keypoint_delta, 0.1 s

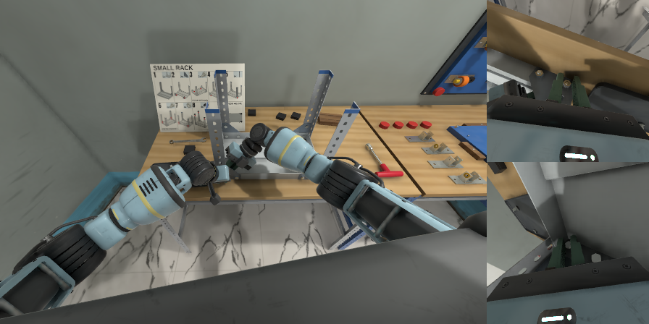R -74 552 432, -68 69 -24, 71 70 0, 12. L -82 556 395, 20 88 43, -97 22 0, 18. Base. Head -10 49. Camera 576, 0 75 66, 100 0 0

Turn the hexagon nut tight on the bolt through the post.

R499500500509509500492493500 L468511500563487502555466502 B500500500 E499500
